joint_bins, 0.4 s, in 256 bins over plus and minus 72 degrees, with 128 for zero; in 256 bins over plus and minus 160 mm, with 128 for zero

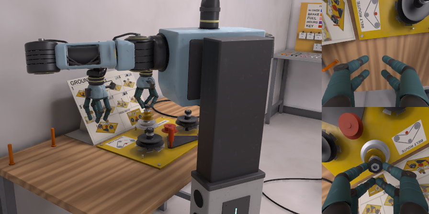R joints 84 5 -97 70 86 -81 -22, 494 35 146, 0 0 -100, 3 100 0, 26, tips 19 -21 131, 19 21 131, -19 6 127, -19 -6 127. L joints 90 85 -103 133 -99 80 -108, 341 301 166, 0 0 -100, -92 -39 0, 28, tips 19 22 131, 19 -22 131, -19 -22 131, -19 21 131. Torso joints 781. Base. Camera -892 616 608, 86 -41 -30, -42 -91 2

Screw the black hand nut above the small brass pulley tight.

128 134 129 137 127 127 216 24 128 125 129 128 132 130 128 132 130 128 125 129 128 128 128 128 128 128 128 64 128 128 128 128 128 128 128 128 128 128 128 128 127 128 128 128
